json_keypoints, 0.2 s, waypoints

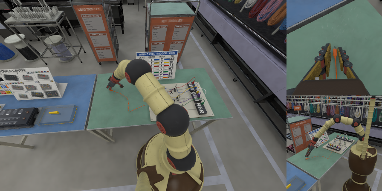R 732 367 71, 33 45 -83, 81 -58 1, 19. Base. Head -13 57. Camera 48 180 894, 52 -12 -84, -22 -98 0
{"arm": {"points": [692.8, 313.3, 170.8, 716.6, 378.6, 71.0, 748.0, 355.9, 71.2]}, "base": [0.0, 0.0, 0.000], "head": [-0.219, 0.999]}

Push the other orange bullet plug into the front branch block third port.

{"arm": {"points": [691.4, 308.6, 138.6, 715.7, 373.5, 38.8, 747.0, 350.6, 39.0]}, "base": [0.0, -0.1, 0.000], "head": [-0.224, 0.998]}
